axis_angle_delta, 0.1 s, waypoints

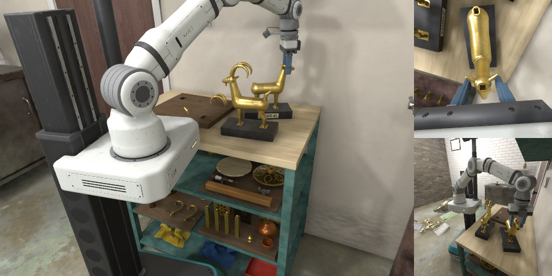R 412 611 199, 1 1 -100, -24 97 0, 47. Base. Camera 451 -588 497, -28 84 -46, 96 29 -6

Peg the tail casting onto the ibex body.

position: -0.1 0.0 2.1
base: 0.1 0.0 0.0
